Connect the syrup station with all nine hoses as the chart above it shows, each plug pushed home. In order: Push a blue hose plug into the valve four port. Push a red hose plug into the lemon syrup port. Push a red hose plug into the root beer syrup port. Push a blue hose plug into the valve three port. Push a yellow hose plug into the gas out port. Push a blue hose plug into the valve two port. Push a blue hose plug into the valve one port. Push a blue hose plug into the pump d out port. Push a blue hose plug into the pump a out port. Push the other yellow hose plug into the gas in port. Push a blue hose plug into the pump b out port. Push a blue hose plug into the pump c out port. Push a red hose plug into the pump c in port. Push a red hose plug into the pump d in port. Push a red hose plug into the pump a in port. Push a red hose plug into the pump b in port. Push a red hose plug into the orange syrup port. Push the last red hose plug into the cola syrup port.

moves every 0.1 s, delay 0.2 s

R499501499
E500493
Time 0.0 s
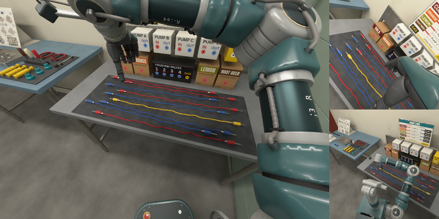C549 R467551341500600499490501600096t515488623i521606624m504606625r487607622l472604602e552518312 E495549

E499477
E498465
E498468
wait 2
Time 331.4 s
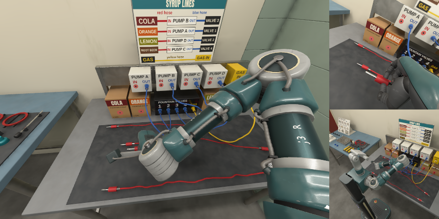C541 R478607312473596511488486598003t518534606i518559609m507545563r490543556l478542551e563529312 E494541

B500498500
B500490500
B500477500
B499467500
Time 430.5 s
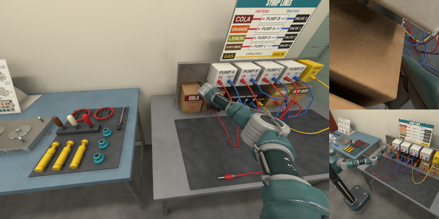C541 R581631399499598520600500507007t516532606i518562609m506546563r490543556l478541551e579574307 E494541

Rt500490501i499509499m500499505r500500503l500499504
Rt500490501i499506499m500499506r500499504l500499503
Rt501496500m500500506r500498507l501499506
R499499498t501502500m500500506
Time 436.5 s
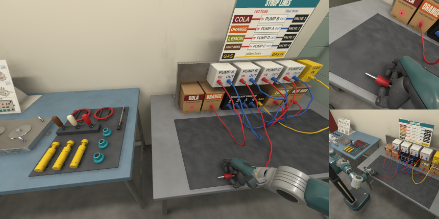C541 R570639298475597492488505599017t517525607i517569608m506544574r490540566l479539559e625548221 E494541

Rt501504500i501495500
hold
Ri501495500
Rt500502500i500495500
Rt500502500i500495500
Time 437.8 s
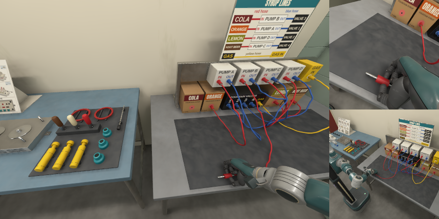C541 R570639298475597492488505599004t518533605i518559607m507544571r490540563l479539557e625548221 E494541

R498462503500501500500m500500497e495489483
R494458514499503500500i505478485m500500497r500500497l500500498
R489464529499507500500i505478484m500500497l500500498
R485474541499512501500m500500497r500501497l500500498
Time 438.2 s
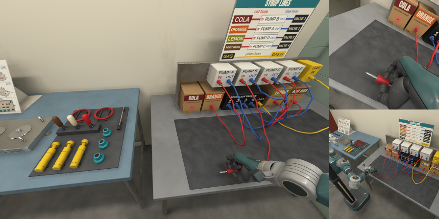C541 R569625301475597492490506599003t518533606i518559608m507544568r490540560l479540554e624545216 E494541

R484482543499516501500
R485488539499518501500m500500497l500501499
R486493532499519501500m500501498r499501499l500501499
R487496527499519501500
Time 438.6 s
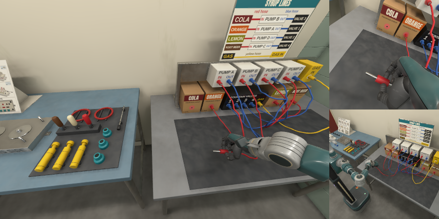C541 R563616317473596495511508599003t518533606i518559608m507544564r491541558l479540552e626552233 E494541

R488499524499519501500
R489500522499519501500r500501499l500501499
R490500521499520500500
R491500520499520500500
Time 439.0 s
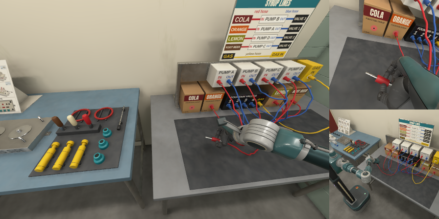C541 R558615328471596501537510592003t518533606i518559608m507545563r490542557l478541551e625557249 E494541

R491501519499519501500
R492501519499519501500
R492501518499519501500
R493501518499519500500e486503532
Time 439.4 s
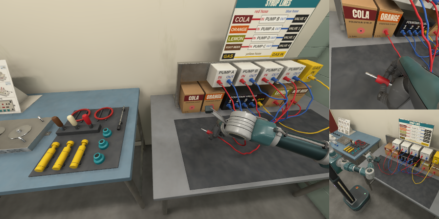C541 R555615338471595509564512576004t518533606i518559608m507545563r490542556l478542551e620561264 E494541

R494501518498519500500e485502531
R494500518498519501500
R495501517498519501500
R495501517499519501500
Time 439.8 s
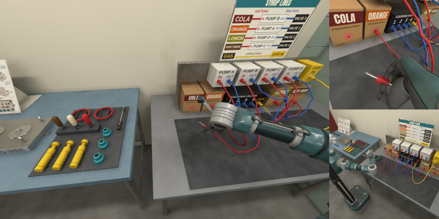C541 R553615345473595513581515557003t518533606i518559608m507545563r490542556l478542551e614562277 E494541

R495502518499519500500
R495504520499519500500
R495506523499519501500
R494511527499517501500
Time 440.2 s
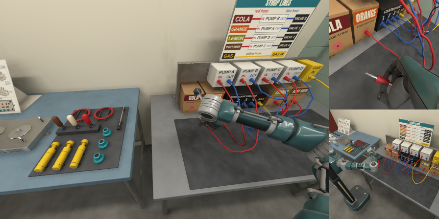C541 R552616354477595519593516533003t518533606i518559608m507545563r490542556l478542551e606565288 E494541

R494516532499515500500
R495520533499510500500e474506522
R496522532500505500500
R497521527
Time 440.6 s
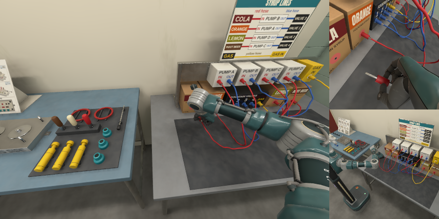C541 R550622367480596521598517512003t518533606i518559608m507545563r490542556l478542551e595569298 E494541

R497518520
R498512512
R499505505
hold
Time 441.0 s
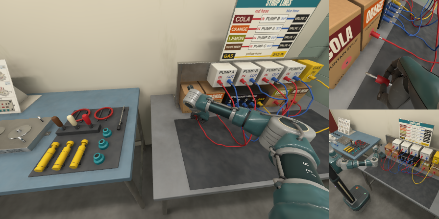C541 R549630376481596522598517510004t518533606i518559608m507545563r490542556l478542551e589572302 E494541

hold
hold
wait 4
R501501511
R501502523499499500500
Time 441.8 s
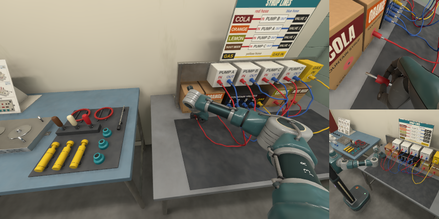C541 R549630377481596522598517511003t518533606i518559608m507545563r490542556l478542551e588572302 E494541

R500502525
R498501519500499500500t503521488i505477483
R499500510
R499500503
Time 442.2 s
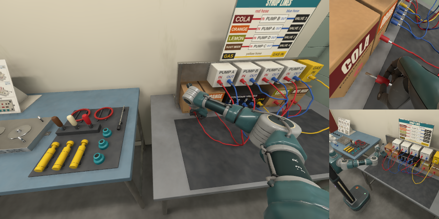C541 R549631386480596520598518512004t518533606i518559608m507545563r490542556l478542551e582572306 E494541

hold
hold
hold
hold
R499501500
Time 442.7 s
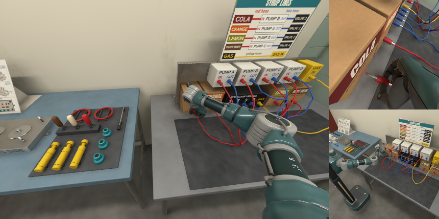C541 R549631387480596521598518512004t518533606i518559608m507545563r490542556l478542551e582572306 E494541

R499501502
R499501503
R499500503
R499500503
R498500503
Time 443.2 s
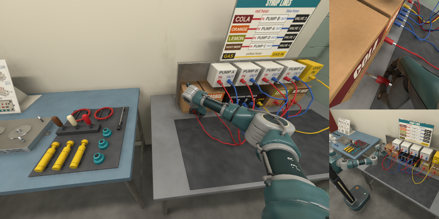C541 R549631388480596521598518512004t518533606i518559608m507545563r490542556l478542551e581572307 E494541

R498500503
R498500504
R499500504
R499500504
